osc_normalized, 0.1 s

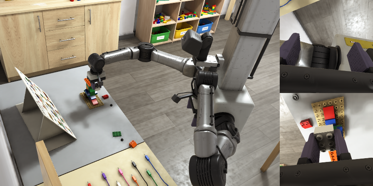R 640 -263 144, 0 0 -100, 87 50 0, 31. L 200 221 427, 1 1 -100, 1 -100 -1, 94. Base. Camera 526 1004 1182, -9 -76 -64, -99 2 11

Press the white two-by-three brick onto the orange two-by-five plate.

[0.069, -0.094, 0.033, 0.000, 0.000, 0.000, 1.00, 0.000, 0.000, 0.000, 0.000, 0.000, 0.000, -1.00, 0.000, 0.000, 0.000]
